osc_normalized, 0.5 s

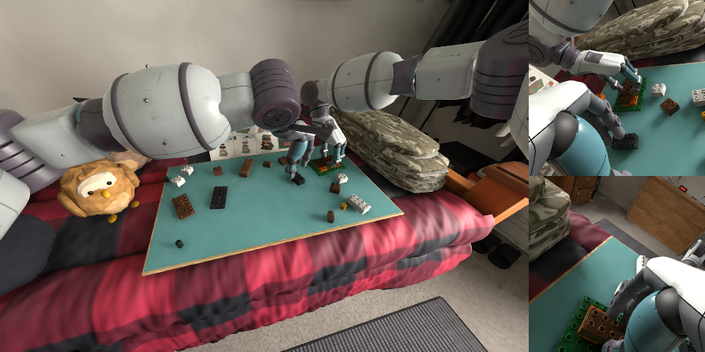R 777 -354 59, 1 -5 -100, -98 -21 0, 25, tips 21 32 153, 35 77 154, 10 78 153. L 634 -165 160, 0 0 -100, -77 64 0, 45, tips 21 -25 153, 33 -90 154, 9 -91 155. Camera 259 -12 482, 73 -12 -67, -16 -99 0

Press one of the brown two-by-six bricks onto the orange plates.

[-0.003, 0.000, -0.004, 0.000, 0.000, 0.000, 0.83, 0.000, 0.000, 0.000, 0.000, 0.000, 0.000, 0.000, 0.000, 0.000, 0.000, -0.001, 0.000, 0.000, 0.000, 0.000, 0.25, 0.000, 0.000, 0.000, 0.000, 0.000, 0.000, 0.000, 0.000, 0.000]
